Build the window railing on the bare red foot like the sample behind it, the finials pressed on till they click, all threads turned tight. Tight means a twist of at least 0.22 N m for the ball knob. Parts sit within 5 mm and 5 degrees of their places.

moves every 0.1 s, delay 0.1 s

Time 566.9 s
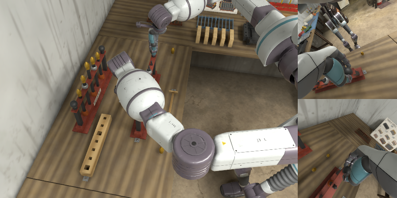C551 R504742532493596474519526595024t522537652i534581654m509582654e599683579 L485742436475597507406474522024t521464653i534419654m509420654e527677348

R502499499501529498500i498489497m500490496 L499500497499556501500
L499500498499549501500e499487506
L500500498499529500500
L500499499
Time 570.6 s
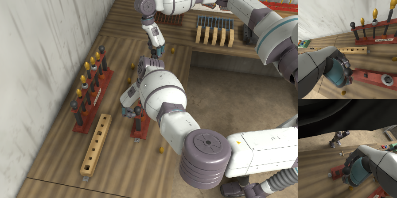C551 R504742531481596518568526431034t521531653i534586654m509585654e593688577 L484742435521596517577473558034t521469653i534415654m509414655e530658336

R501500501502444499500 L503501500498440499500
R501500502501451499500 L503500501499447499500e495509526
R501500501501472499500 L502500501499469499500
hold
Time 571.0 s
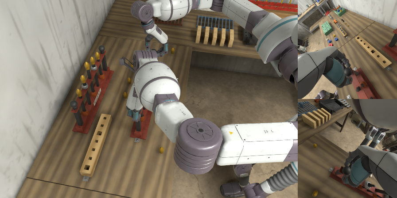C551 R504742531474596502596526490034t521531653i534586654m509585654e590692575 L484742435505596526518474595034t521469653i534415654m509414655e528661344

R500499499502499500500
R500500499501500500500
Rt500501500i500498500m500498500 L501501500499500500500t501498500i500502500m500503500
Rt500504500i500496500m500496500 Lt501495500i500504500m500505500
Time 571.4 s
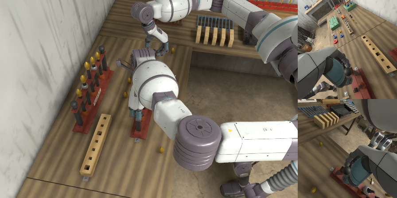C551 R504742531474597502597526498034t521531653i534586654m509585654e589692575 L485742435503597525510474596034t521469653i534415654m509415655e528662346

R501500500501500500500i500495500m500496500 Li500504500m500505500
R501500500i500501500m500496500 Lt501493498i500503499m500504498
R500500500500504500500i500499500m500499500 L500500500500504500500t503474492i498512496m500511495
R499500500500514500500t502520494i499489497m500491496 L500500500500514500500t505459483i497520493m499519491
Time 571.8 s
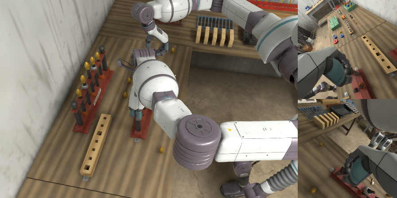C551 R504742531474597502597526498029t521534653i534584655m509582654e589692575 L485742435503597525510475596027t522465653i534418654m509419654e528662346

R499500499500527500500t503531489i498483495m499486494 L499500500500527500500i497520493
R499500498500543501500t503527491i498486496m499487495 L498500499500543500500t504461484i497521493m499519492e504490481
R499500498500555501500t504528490i498485495m499486494 L498499499500555500500t504463485m499518492
R499500498499558501500t504530489i497484495m500485494 L498500500500559500500t503465486i498519494m500516493e506492472
